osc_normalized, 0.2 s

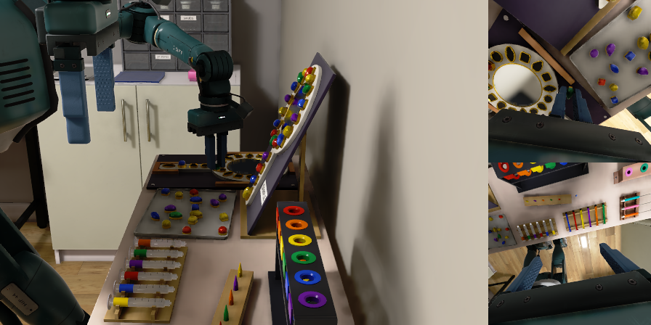R 301 -294 1122, 0 0 -100, 0 -100 0, 110. L 410 260 858, 0 0 -100, -83 -56 0, 14. Base. Camera 458 -885 1290, 1 94 -35, 100 -1 1

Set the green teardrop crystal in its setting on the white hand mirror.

[0.000, 0.000, 0.000, 0.000, 0.000, 0.000, -1.00, 0.010, 0.140, -0.003, 0.001, 0.001, 0.399, 1.00, 0.000, 0.000, 0.000]
